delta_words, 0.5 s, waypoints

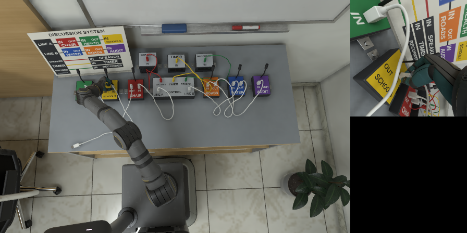R -306 1222 446, 48 88 2, -3 0 100, 2, tips 12 29 104, 13 51 106, 6 38 52. Base. Camera 1280, 2 97 23, 100 -2 0

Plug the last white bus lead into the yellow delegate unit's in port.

R down 10 tipright 1 close 2t507533482i507465480m500500501 B500499500
